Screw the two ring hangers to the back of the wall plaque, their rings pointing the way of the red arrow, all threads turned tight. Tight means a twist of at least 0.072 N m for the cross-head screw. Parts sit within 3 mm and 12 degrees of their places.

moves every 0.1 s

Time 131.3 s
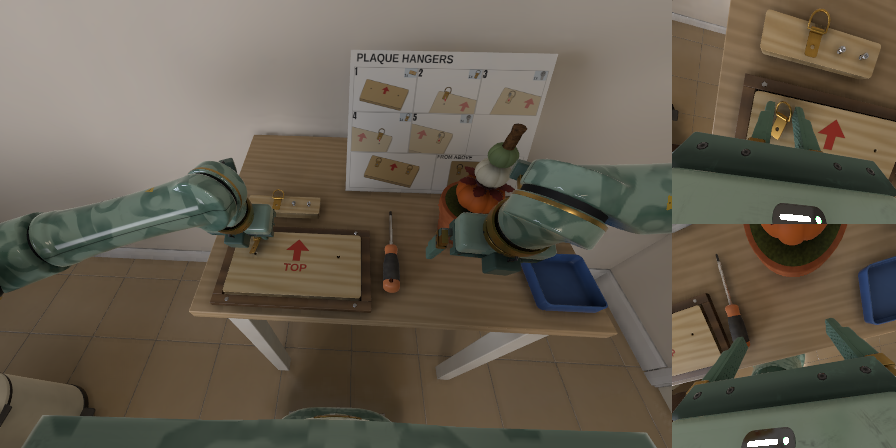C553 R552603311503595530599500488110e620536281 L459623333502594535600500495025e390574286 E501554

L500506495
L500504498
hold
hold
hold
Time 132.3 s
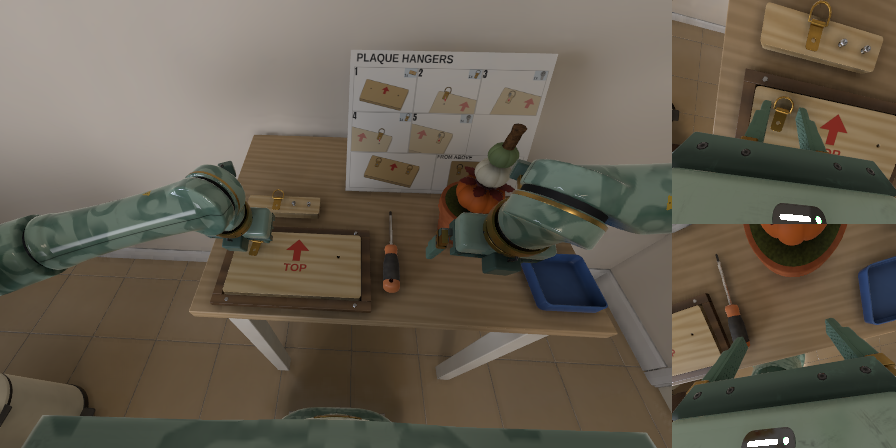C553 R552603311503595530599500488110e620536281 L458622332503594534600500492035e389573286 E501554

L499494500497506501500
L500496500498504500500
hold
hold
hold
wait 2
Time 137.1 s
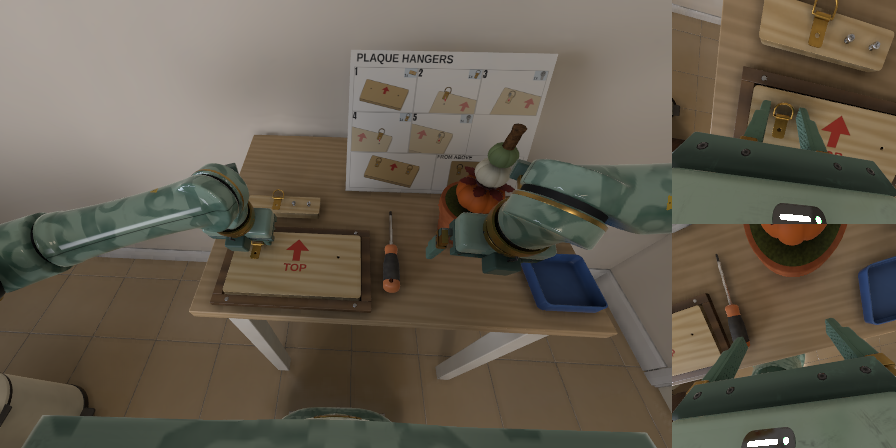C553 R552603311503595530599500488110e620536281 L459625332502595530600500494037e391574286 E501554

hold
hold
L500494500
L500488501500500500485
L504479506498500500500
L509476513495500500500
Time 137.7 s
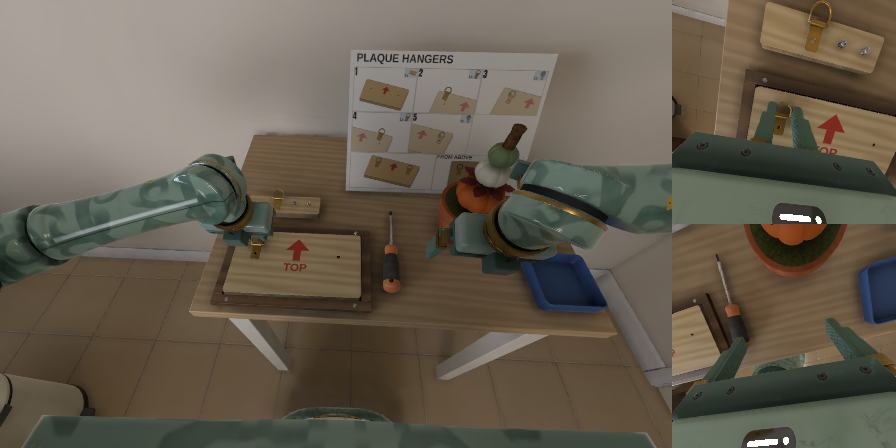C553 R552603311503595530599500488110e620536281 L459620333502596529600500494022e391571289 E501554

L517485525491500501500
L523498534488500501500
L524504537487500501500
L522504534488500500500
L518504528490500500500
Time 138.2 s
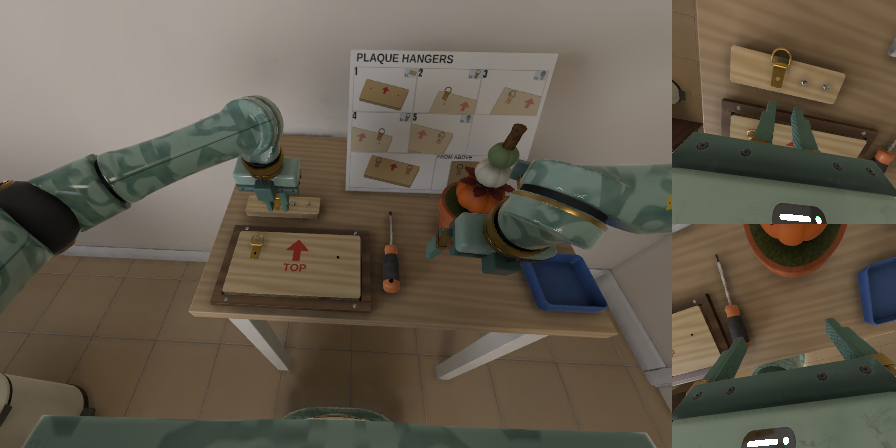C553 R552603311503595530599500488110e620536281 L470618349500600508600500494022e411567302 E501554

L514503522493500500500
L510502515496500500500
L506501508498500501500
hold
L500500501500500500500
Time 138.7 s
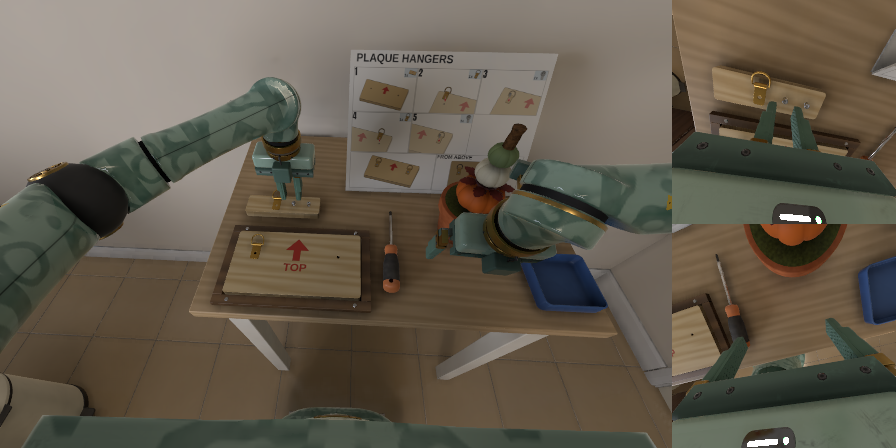C553 R552603311503595530599500488110e620536281 L475619356500600500600500494022e422565307 E501554

hold
hold
hold
L500504500
L500508502
L500511502
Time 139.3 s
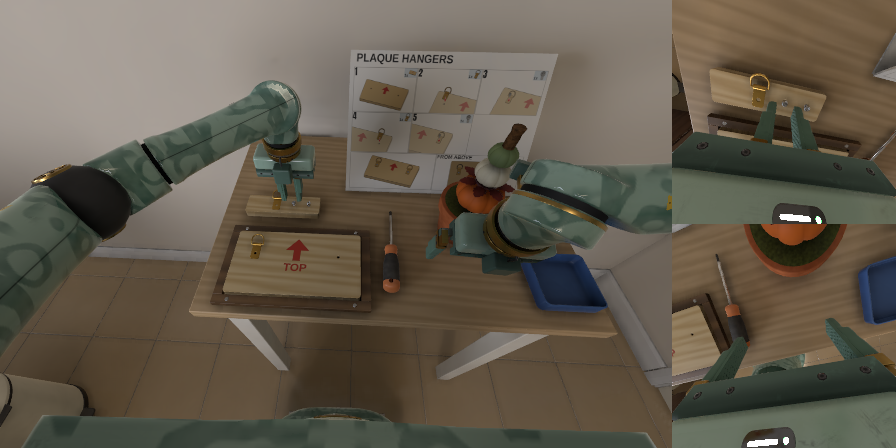C553 R552603311503595530599500488110e620536281 L475621357500600500600500494022e423566307 E501554

L500512501
L500510500
L500506500
hold
L500501499
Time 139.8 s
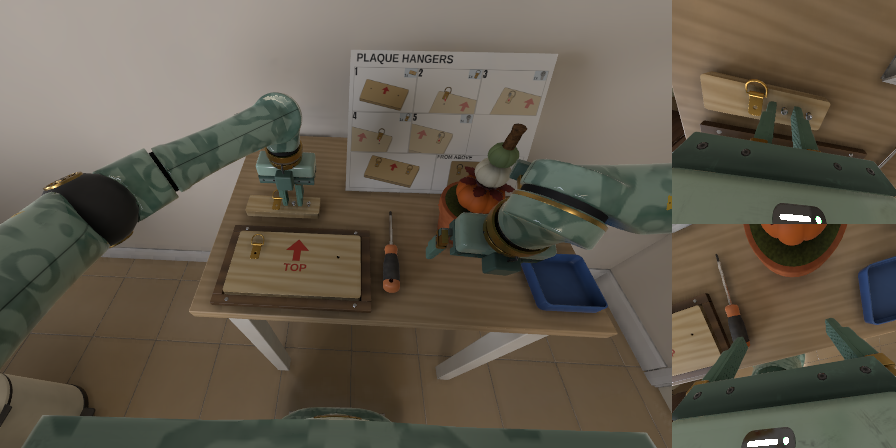C553 R552603311503595530599500488110e620536281 L475625357500600500600500494022e424568306 E501554

hold
L500500500
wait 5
L500499499
hold
hold
hold
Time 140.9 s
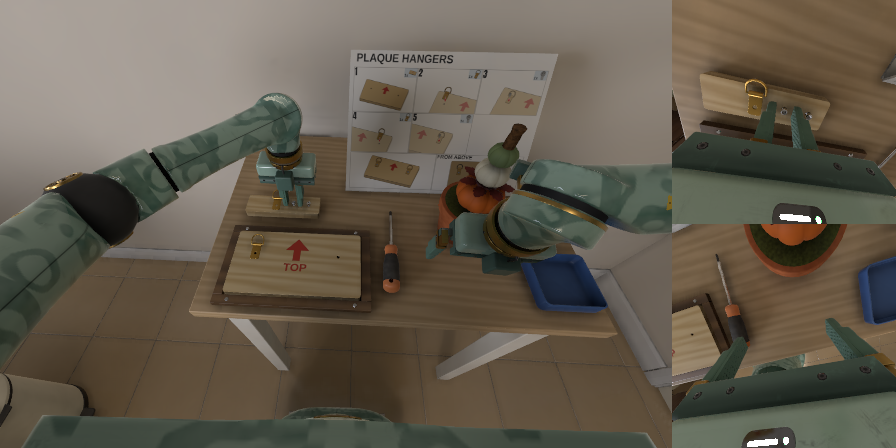C553 R552603311503595530599500488110e620536281 L475625357500600500600500494022e424568306 E501554

L500499499500500500478
hold
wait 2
L500498500
L500494500
L500489500
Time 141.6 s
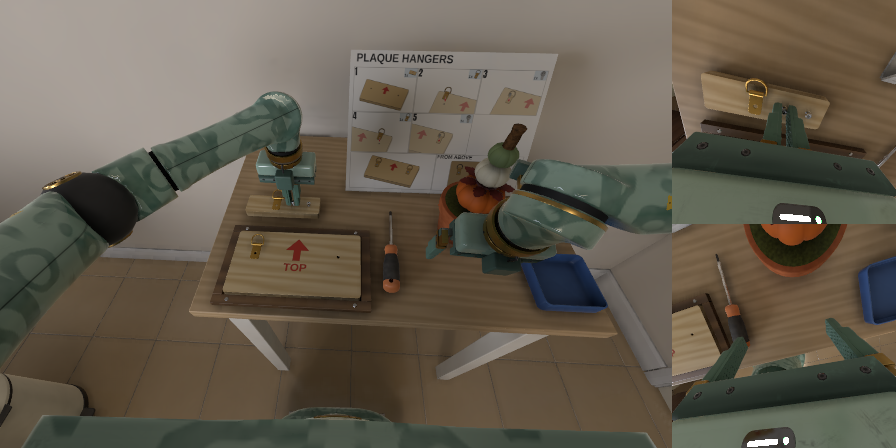C553 R552603311503595530599500488110e620536281 L475624357500600500600500494008e424568306 E501554

L500483499
L496480492
L490480480
L483485467
L477492457
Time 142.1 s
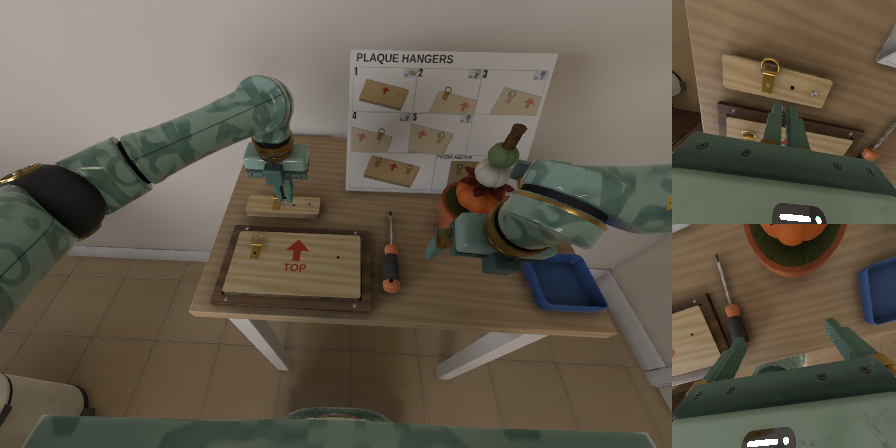C553 R552604311503595530599500488110e620536281 L471615350500600501600500494008e414564305 E501554

L475498452
L476500452
L479504458
L484508467
L489510478
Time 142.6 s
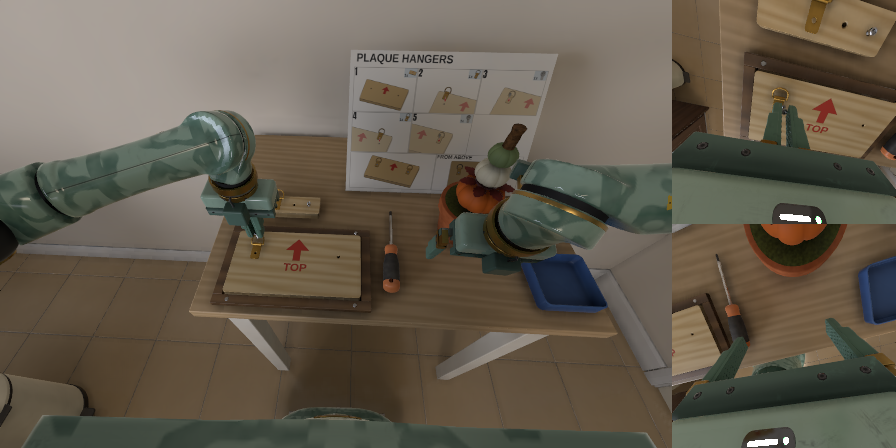C553 R552603311503595530599500488110e620536281 L460616328500600501600500494008e395564295 E501554

L494510488
L497507495
hold
hold
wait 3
L500501499
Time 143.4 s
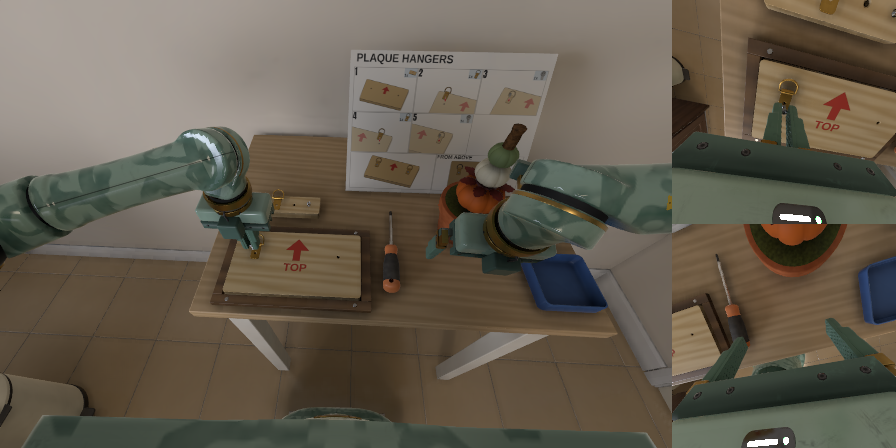C553 R552603311503595530599500488110e620536281 L458619325500600500600500494008e393566293 E501554

L500504499
L500505499
L500505500
L500505500
L500504499
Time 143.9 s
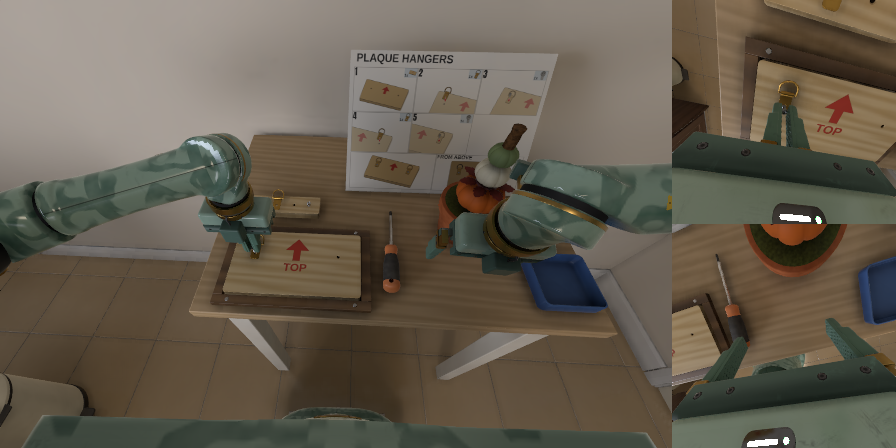C553 R552603311503595530599500488110e620536281 L458622325500600500600500494008e393567292 E501554

L500504499
L500504500
L500505500
L500505500
L500504500
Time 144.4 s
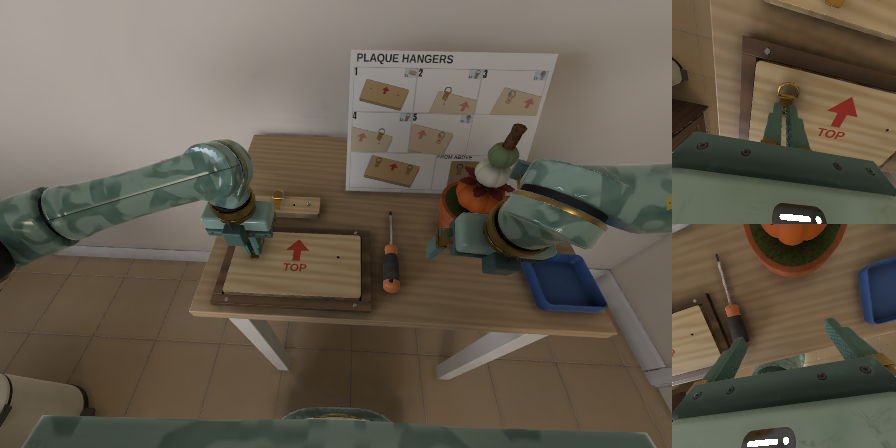C553 R552603311503595530599500488110e620536281 L458625325500600500600500494008e394569292 E501554

hold
hold
L500499499
hold
L500499499500500500514
hold
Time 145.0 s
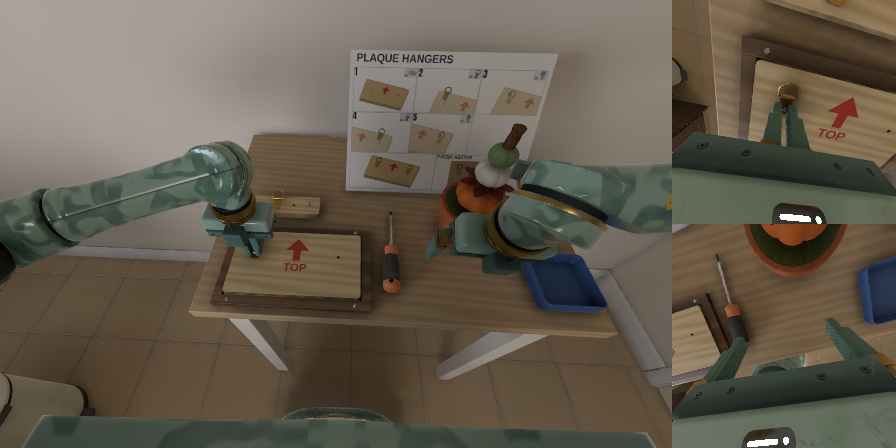C553 R552603311503595530599500488110e620536281 L458625324500600500600500494020e394569291 E501554

hold
hold
L500497500
L500491500e499499500
L501483505502499500514
L503475513504499500500
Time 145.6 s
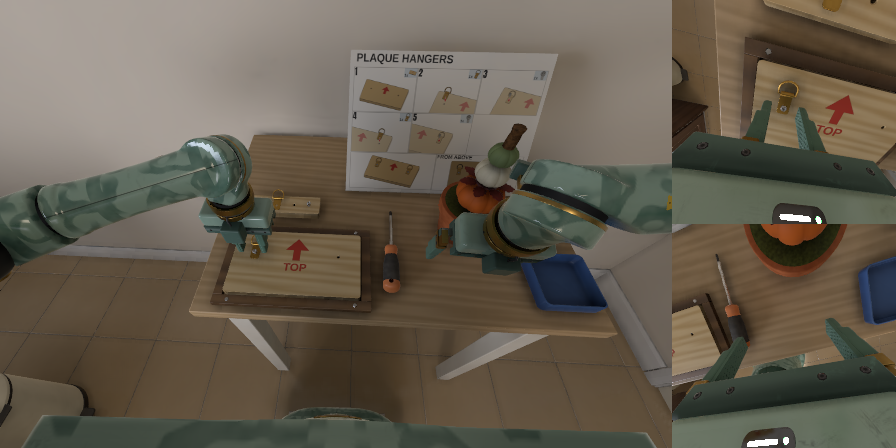C553 R552603311503595530599500488110e620536281 L458621325500600501600500494036e394568292 E501554

L505478527508498500500
L508489543513496500500
L510499550515495500500
L510502550515495500500
L508502544514495500500
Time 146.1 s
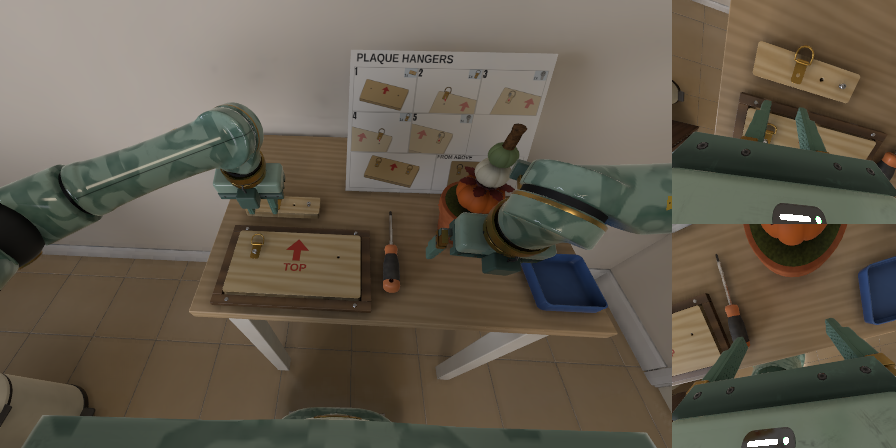C553 R552603311503595530599500488110e620536281 L462616347499598521600501501036e401568297 E501554

L506501537512496500500
L504500527509498500500
L503500516506499500500
L502500508504499500500
L501500503
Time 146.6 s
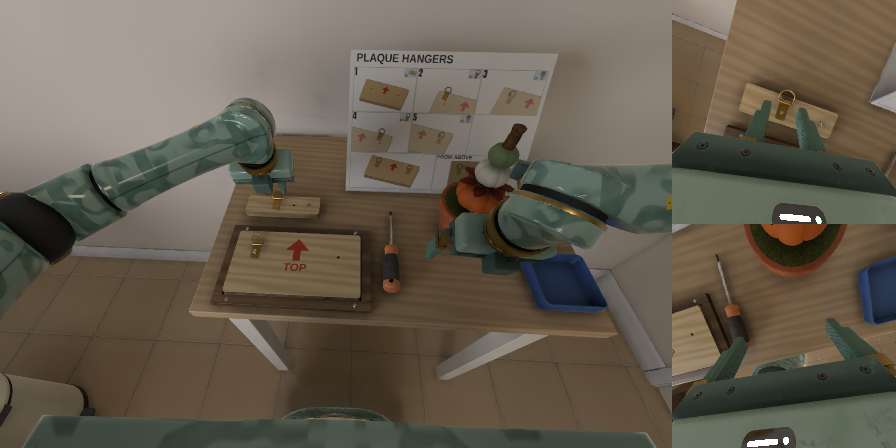C553 R552603311503595530599500488110e620536281 L465616359498594534600500506036e406570299 E501554

hold
hold
hold
hold
L500503502500503500500
L501508504500506500500
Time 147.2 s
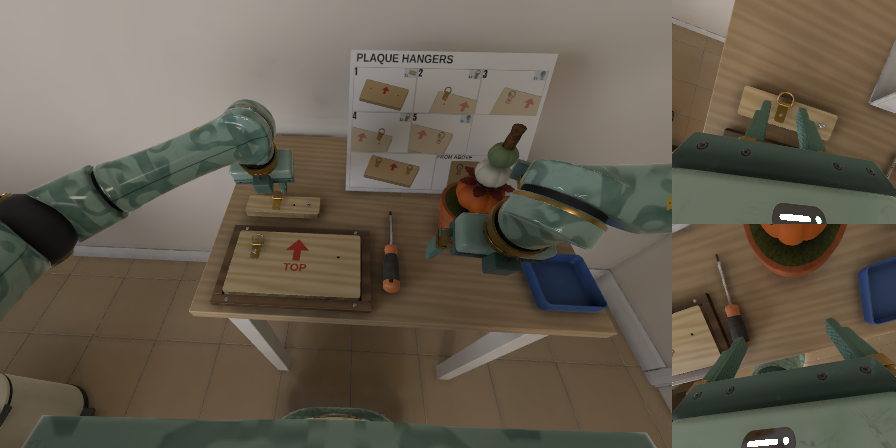C553 R552603311503595530599500488110e620536281 L465617360499594535600500503036e407570299 E501554

L501513506500508500500
L501515507500508500500
L501514506500506500500
L501512505
L500509502
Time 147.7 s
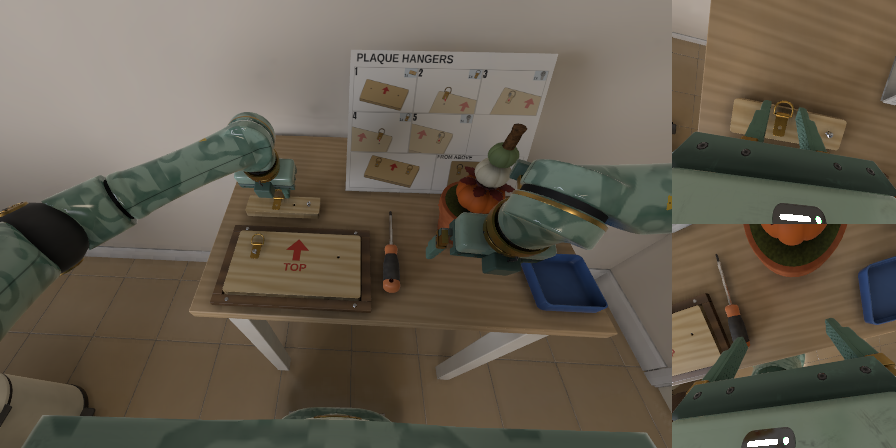C553 R552603311503595530599500488110e620536281 L466625364502594534600500493036e408573298 E501554

L500505500
L499502500
hold
hold
L500501500500500500490
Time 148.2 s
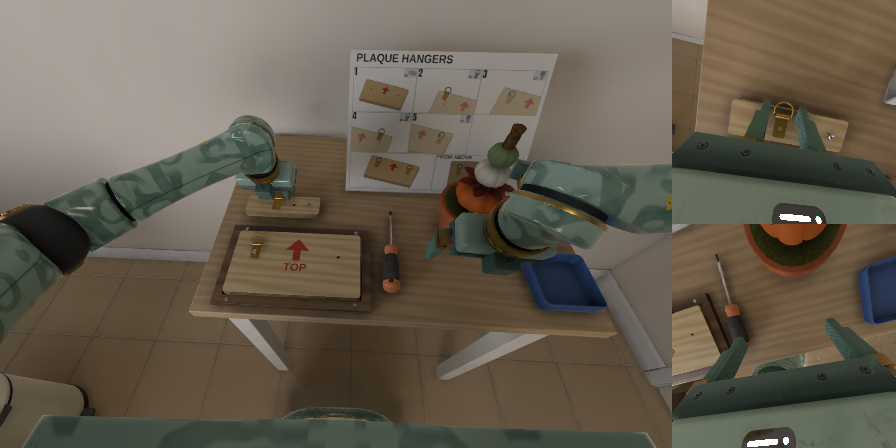C553 R552603311503595530599500488110e620536281 L465626364502594535600500494034e408574298 E501554

hold
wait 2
L499499500
L499494500
L501487499
L507478494
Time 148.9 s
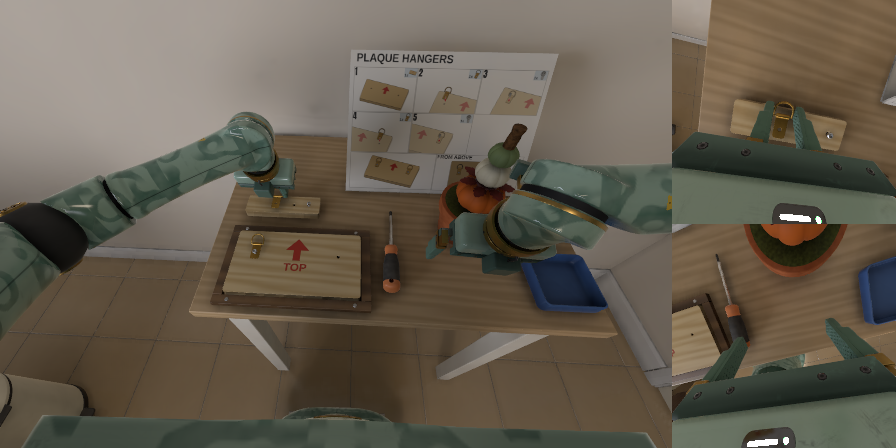C553 R552603311503595530599500488110e620536281 L466623363502594535600500493028e408573298 E501554

L515474489
L528482480
L539494471500500500500
L544500467
L543501468
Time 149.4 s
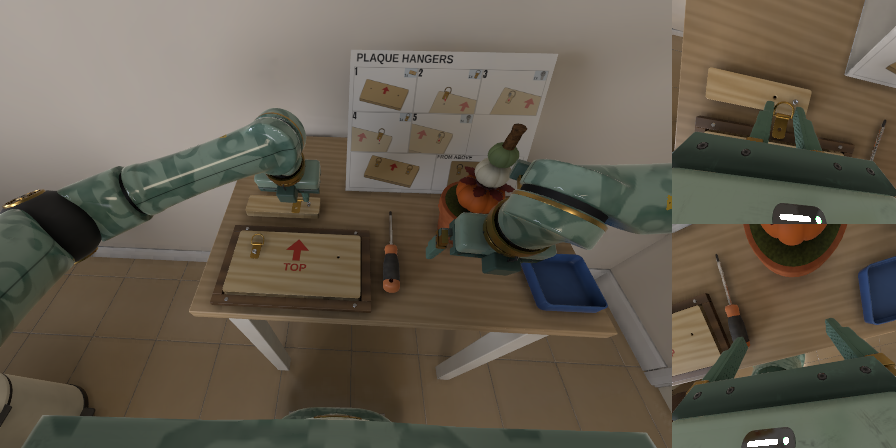C553 R552603311503595530599500488110e620536281 L481616352502594535600500494028e414571302 E501554

L541502469
L537504471
L530507477e523509501
L523509483
L515508488
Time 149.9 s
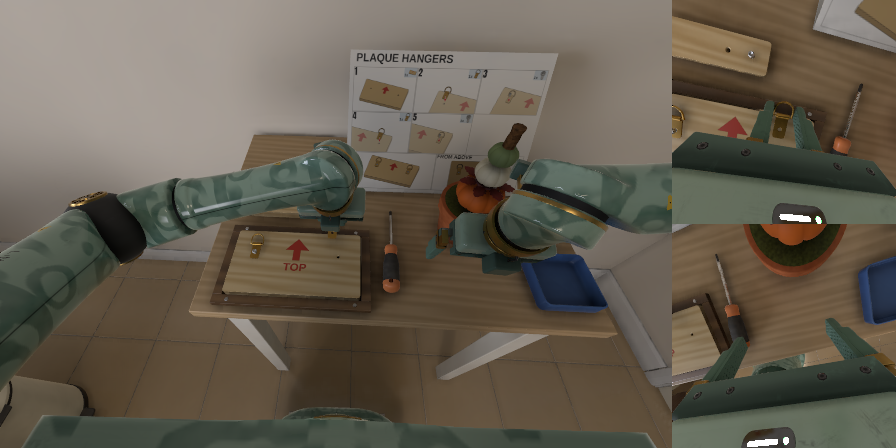C553 R552603311503595530599500488110e620536281 L499619338502594535600500494028e427575303 E501554

L508505493
L503503497
hold
hold
hold
hold
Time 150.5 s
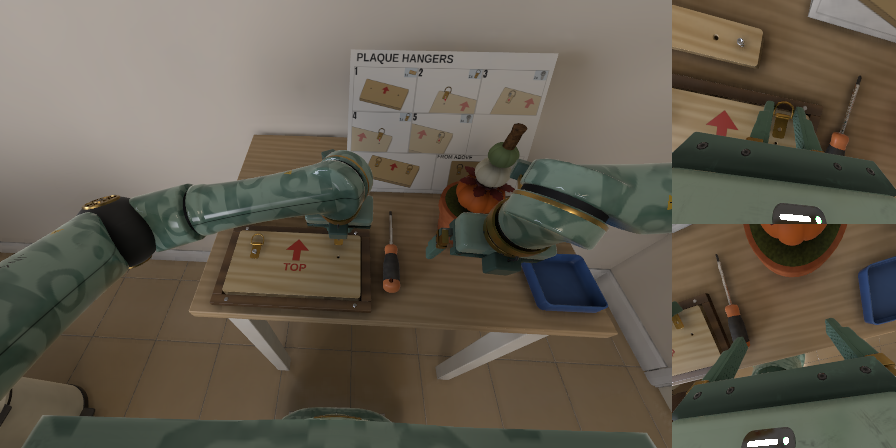C553 R552603311503595530599500488110e620536281 L501621336502594535600500494028e429576303 E501554

L500500495
L500501491
L499503487
L499504484
L499506486500501500500
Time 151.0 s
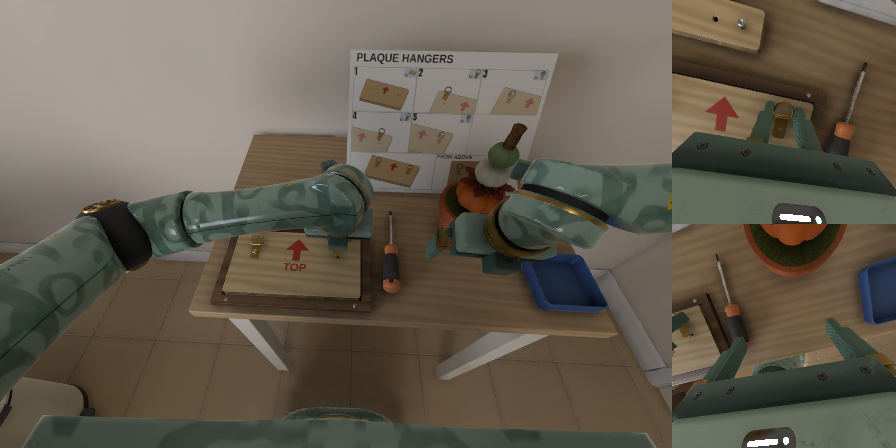C553 R552603311503595530599500488110e620536281 L501622331502594535600500493028e428577302 E501554

L499507490
L499506495
L500504498
hold
L500501499
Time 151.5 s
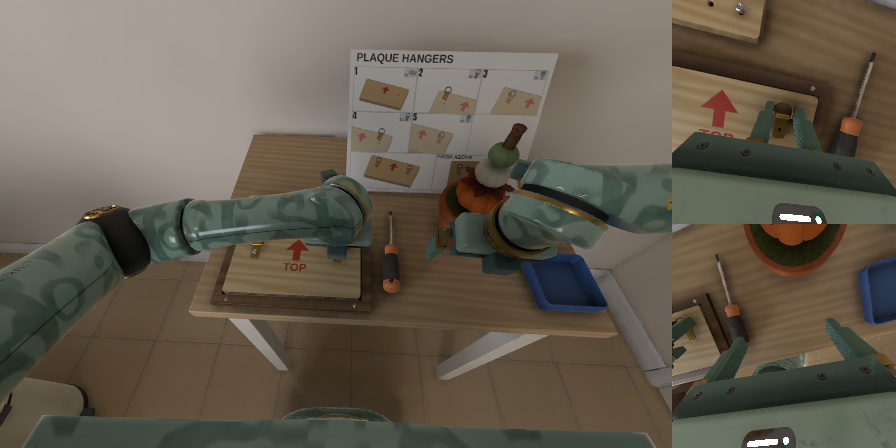C553 R552603311503595530599500488110e620536281 L501625329503594535600500493028e427578301 E501554

hold
L500500500500500500509
hold
hold
hold
L500499499
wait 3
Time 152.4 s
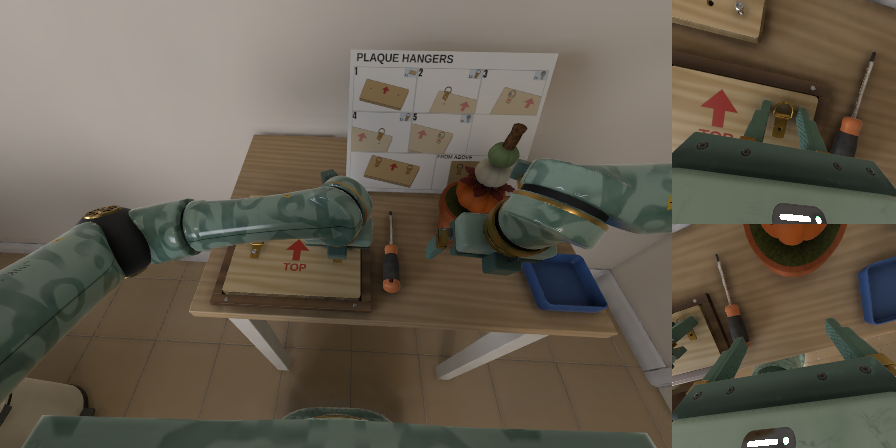C553 R552603311503595530599500488110e620536281 L501625329503594535600500493037e427578301 E501554

L500494500
L499487501500500500485
L495478507497500500500
L490475516494499500500
L482486528490499501500
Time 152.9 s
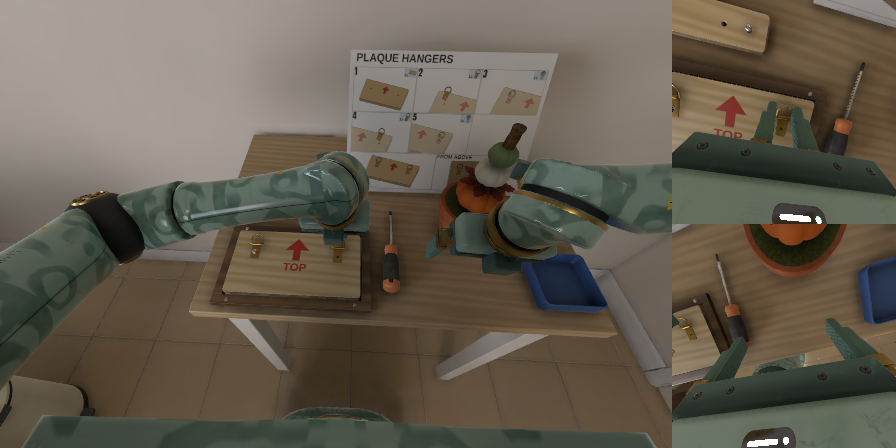C553 R552603311503595530599500488110e620536281 L499617332502595531600500493022e426573304 E501554

L476499537486500501500
L473505540485500501500
L475505537486499501500
L480503530489500501500
L485502523491500500500
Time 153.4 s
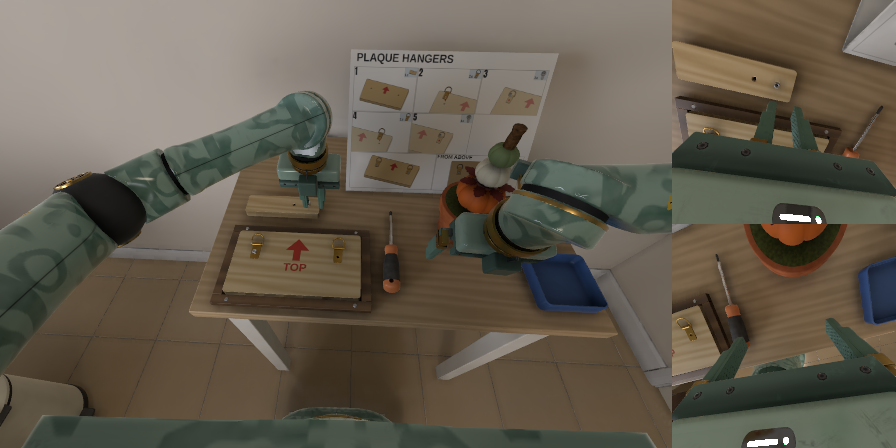C553 R552603311503595530599500488110e620536281 L487618351500600506600500493022e427568306 E501554

L490501515494500500500
L493500509
L497500504500500501500
hold
L500499499500500500500
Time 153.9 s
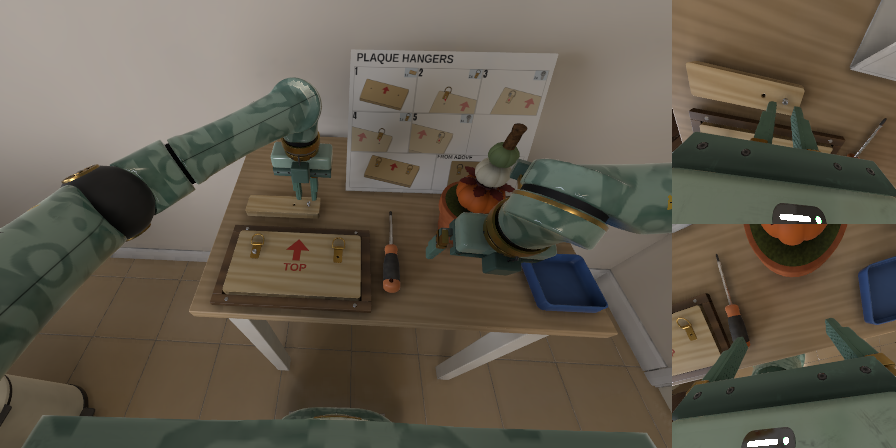C553 R552603311503595530599500488110e620536281 L483619356500600500600500493022e430567307 E501554

hold
L500500500
hold
hold
hold
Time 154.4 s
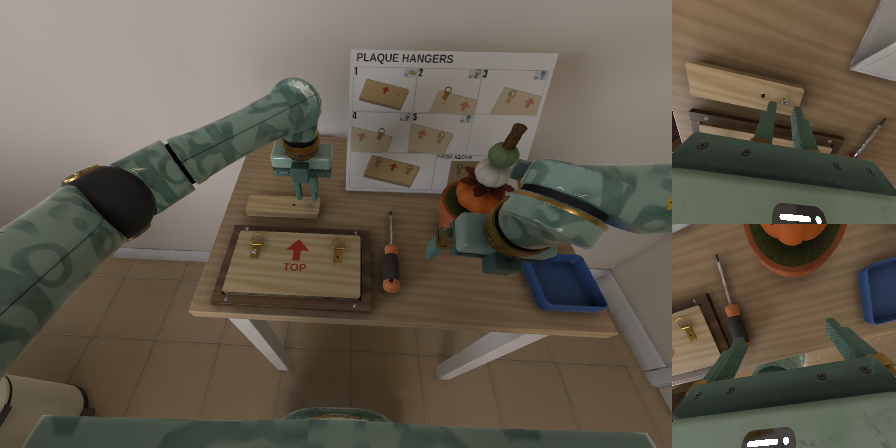C553 R552603311503595530599500488110e620536281 L483619356500600500600500493022e430567307 E501554

L500503500
L501508501
L501511501
L501511500
L500509500
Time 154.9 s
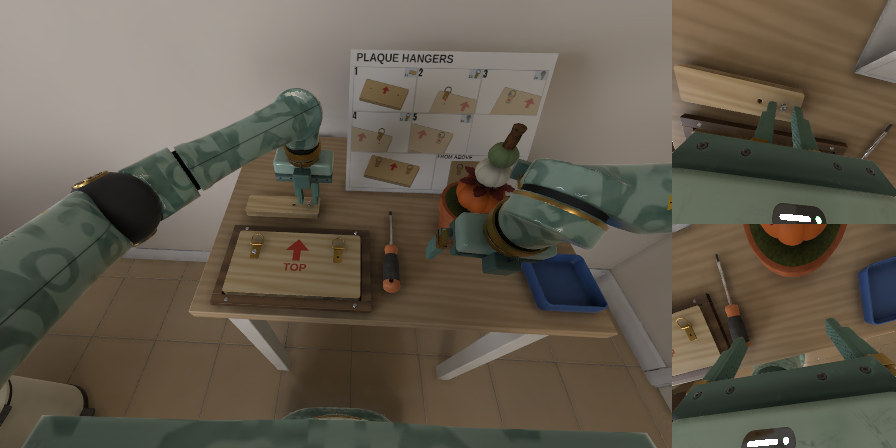C553 R552603311503595530599500488110e620536281 L484624357500600500600500494022e431569307 E501554

L500507500
L500504500
hold
hold
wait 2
L500499499500500500478
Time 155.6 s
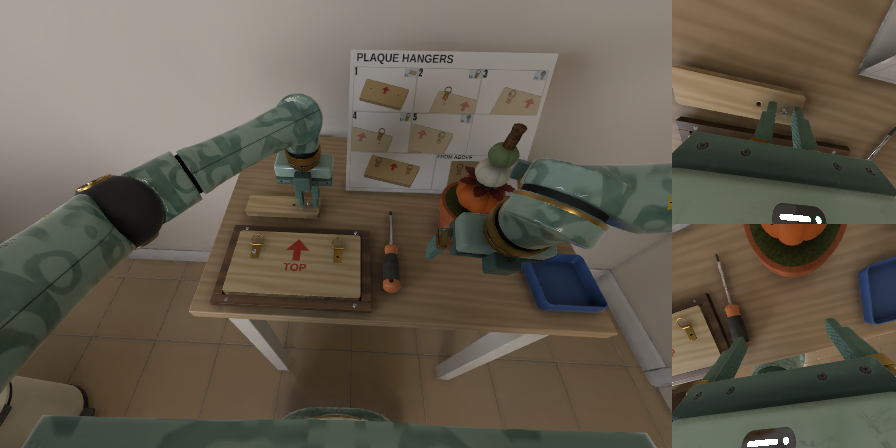C553 R552603311503595530599500488110e620536281 L484625357500600500600500494022e432570306 E501554

hold
hold
hold
L500498500
L500495500
L500490500
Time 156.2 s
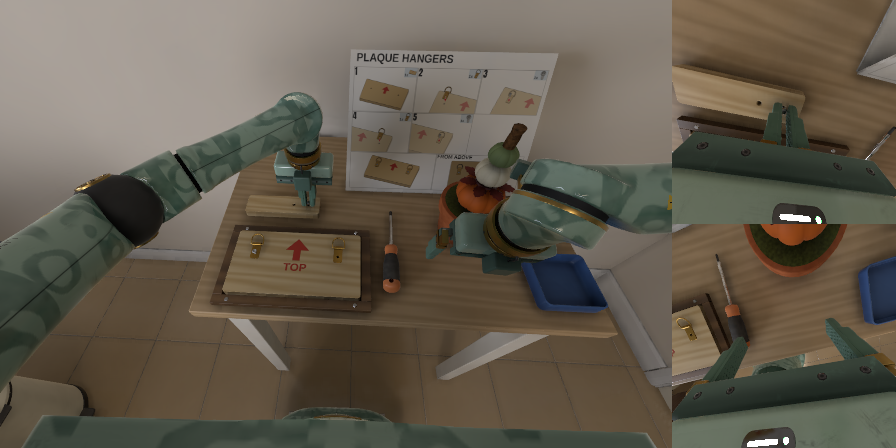C553 R552603311503595530599500488110e620536281 L484624357500600500600500494008e431569306 E501554

L500487499
L502483496
L505478490
L510480479
L516491465
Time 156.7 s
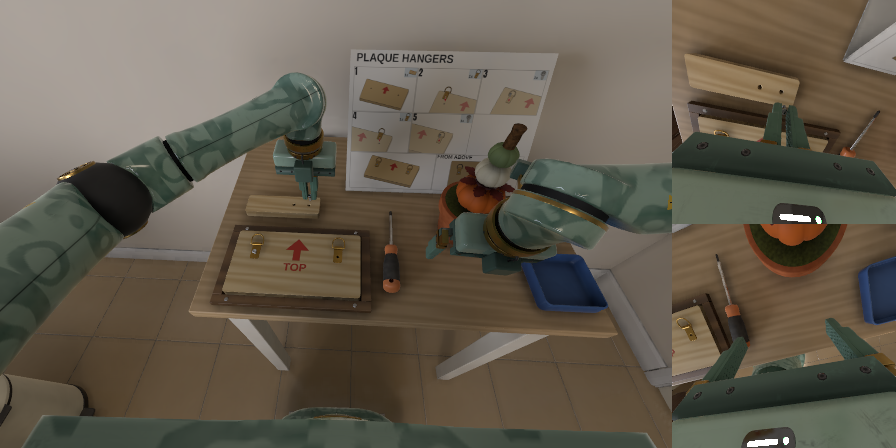C553 R552603311503595530599500488110e620536281 L487615350500600501600500494008e428566307 E501554

L520498456
L521501454
L521501456e502505498
L519501460e505505498
L516504465
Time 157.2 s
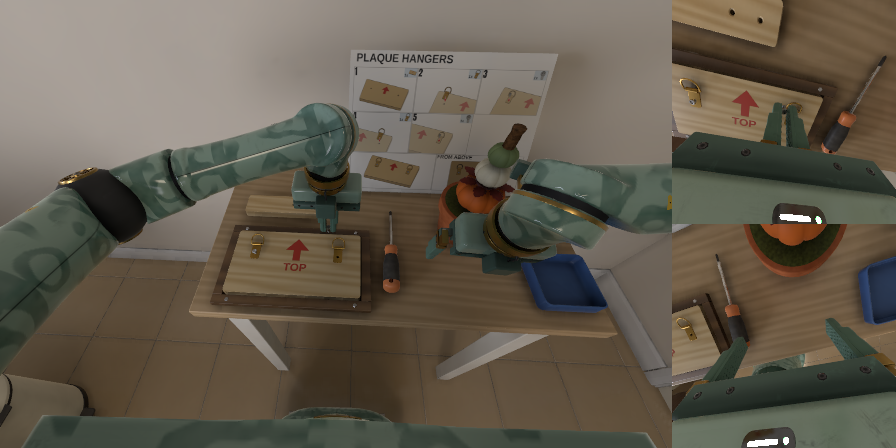C553 R552604311503595530599500488110e620536281 L496615330500600501600500493008e428568307 E501554

L512508474
L508511484
L504509491
L502506496
hold
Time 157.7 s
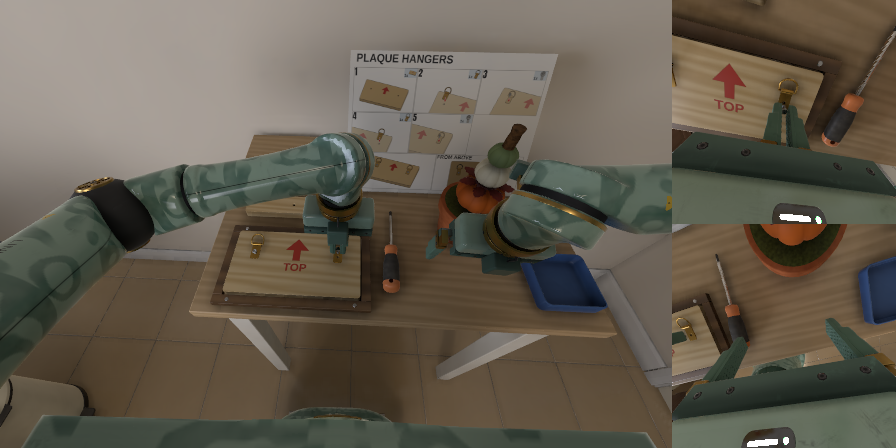C553 R552604311503595530599500488110e620536281 L500619322500600500600500493008e430571306 E501554

hold
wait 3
L499501499
L499503499
L499505499
L500505499
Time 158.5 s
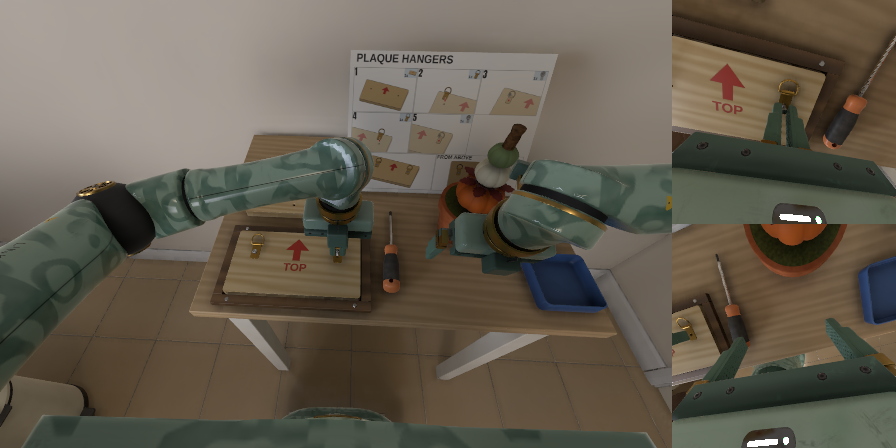C553 R552604311503595530599500488110e620536281 L500621322500600500600500494008e430572305 E501554

L500504499
L500504499
L499504500
L499505500
L500505500
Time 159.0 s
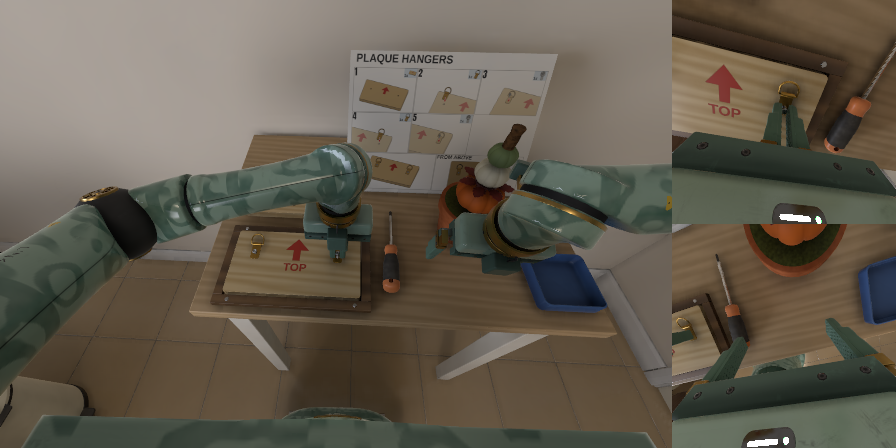C553 R552604311503595530599500488110e620536281 L500623322500600500600500493008e430573305 E501554

L500506499
L499504499
hold
hold
L500499500
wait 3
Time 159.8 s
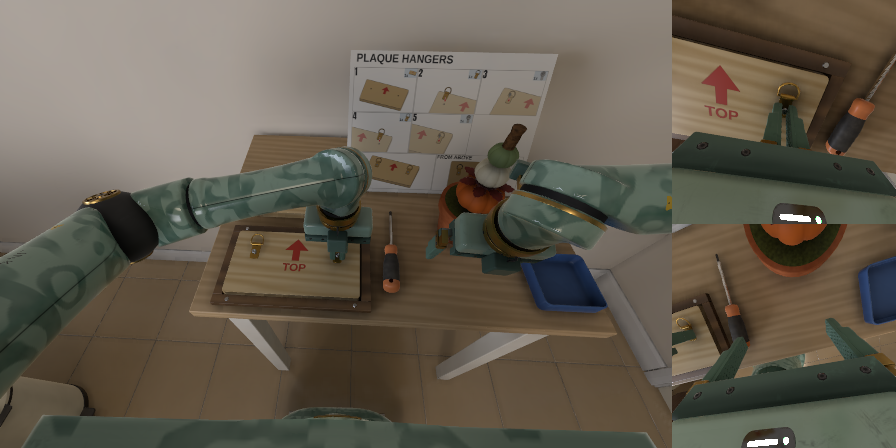C553 R552604311503595530599500488110e620536281 L500625322500600500600500493008e430574304 E501554

L500500499500500500516
hold
hold
L500499500
L500497500
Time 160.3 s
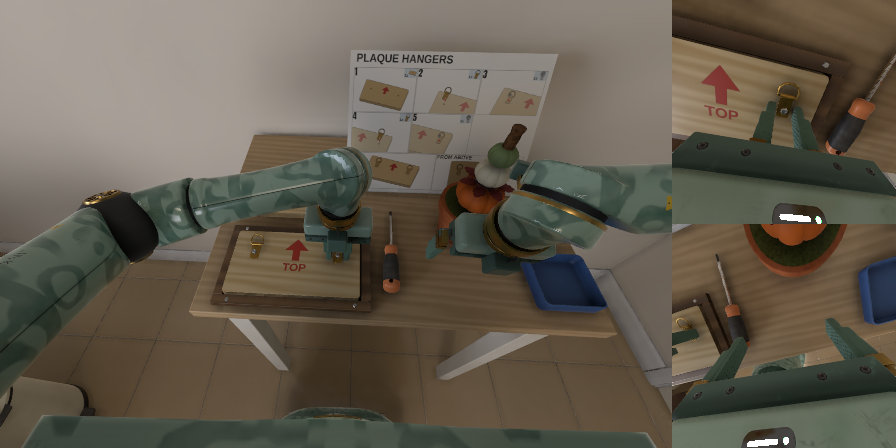C553 R552604311503595530599500488110e620536281 L500625322500600500600500494024e430574304 E501554

L500492500
L500483499
L499470500501499499500
L498459502502498496532
L497454504504497492500
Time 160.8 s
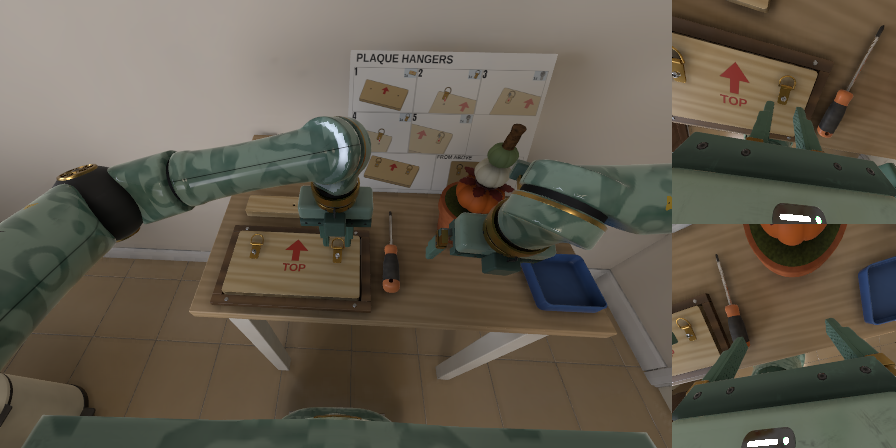C553 R552604311503595530599500488110e620536281 L499611322504600502600496495044e427566307 E501554

L495454506506496489500
L493458508507495486500e474492497
R498500500500500500460 L492463508508494485500e472499493
R493502501500500500460 L492467508508494485500e473503491
R486503502500500500460 L492467509508494484500
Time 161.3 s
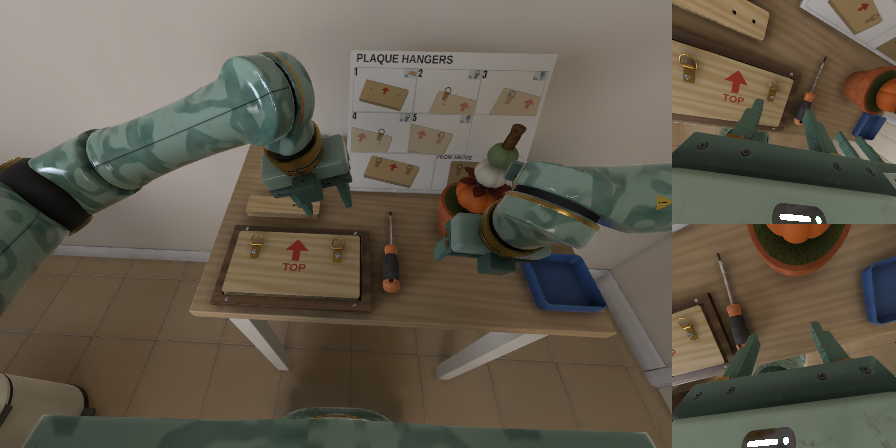C553 R550604312503595529599500488070e619536282 L496590327529594518595470503056e414562306 E501554

R480504504500500500483 L492467510509494484500
R476505505 L492467509509494485500
R475506505501500500500 L492470508508495486500
R475506504 L494476506506496488500
R475506504 L496483504504497492500
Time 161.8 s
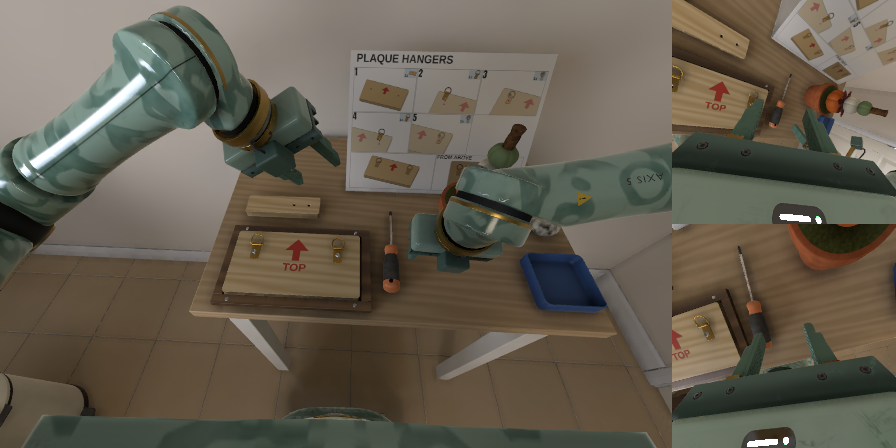C553 R538608314503595530599500488054e608539293 L492575331548581534585447506056e403564300 E501554

R475506505 L498490503502498495500
R476506505 L499496501
R479505504
R485504502
R491502501501500500500
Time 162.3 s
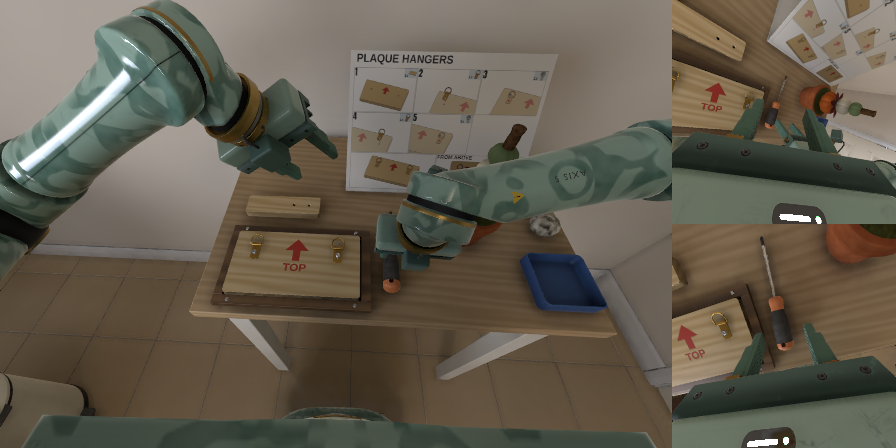C553 R527610316503595530599500488054e596542301 L492573332550579535583445506056e402564299 E501554

R496500501
hold
hold
R500500499
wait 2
R500504502500500500497
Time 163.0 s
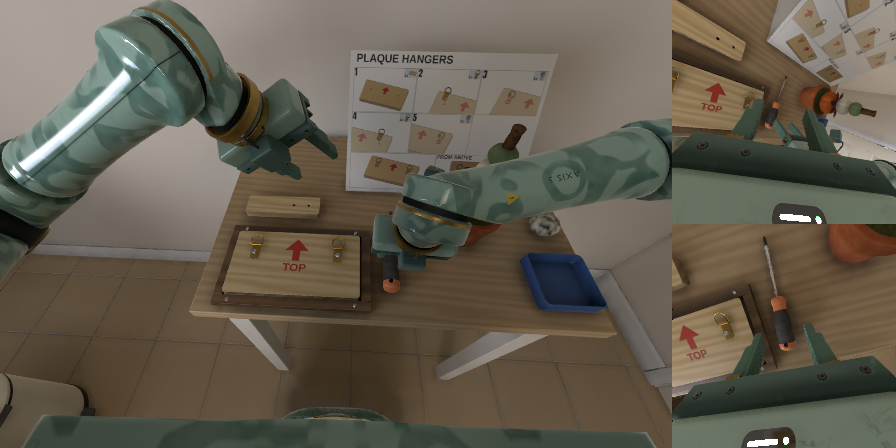C553 R526611317503595531599500488054e595542301 L492573332550579535583445506056e402564299 E501554

R500510506
R499518510
R499524513
R499525513
R499522511501499500500
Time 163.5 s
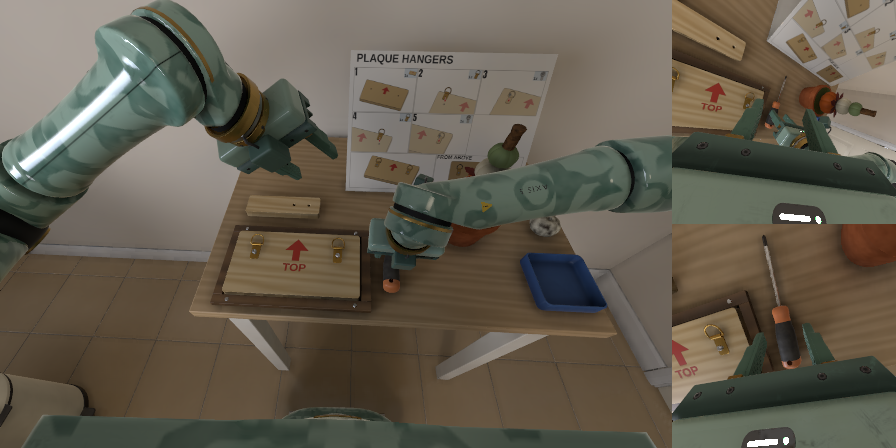C553 R526621322504595530599500488051e594548301 L492573332550579535583445506056e402564299 E501554

R500518507
R501516505
R501512504e498505500
R500508502
R499503501
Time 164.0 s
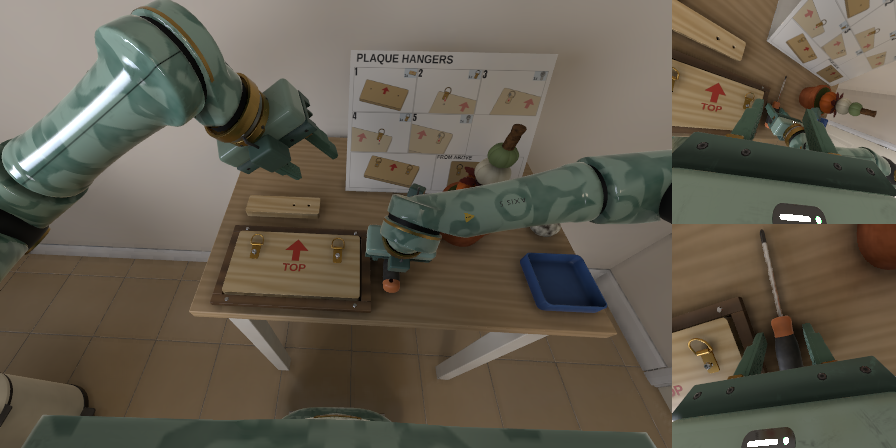C553 R526628325503595531599500489051e592552301 L492573332550579535583445506056e402564299 E501554

hold
hold
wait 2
R501500499500500500460
R501500499500500500460
R500500500500500500460
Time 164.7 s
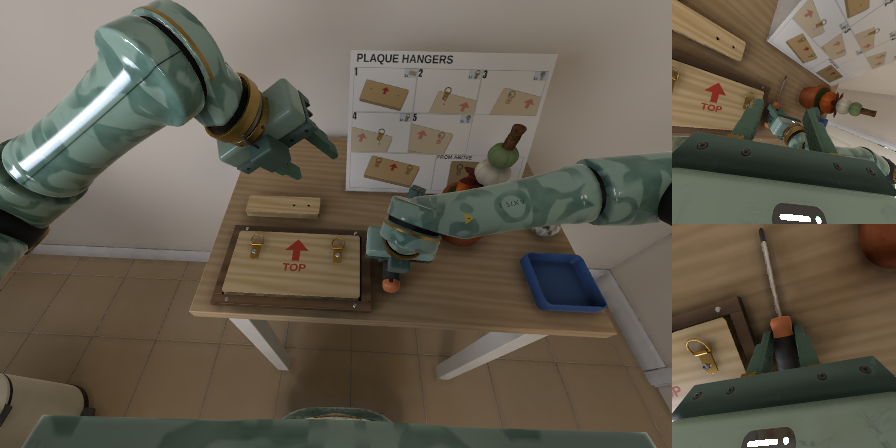C553 R526629325503595531599500489029e592553301 L492573332550579535583445506056e402564299 E501554

R499499500500500500490
R500499500500500500490
R500499500500500500490
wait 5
R500499499
hold
R500499499
hold
hold
